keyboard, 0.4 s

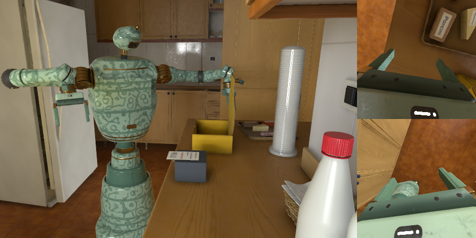R -456 300 1122, 17 94 -29, -87 1 -49, 110. L 325 338 1606, 17 98 1, 5 0 -100, 110. Base. Camera 451, 0 25 97, 100 0 0

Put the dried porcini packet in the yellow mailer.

B -13 51 -2.9
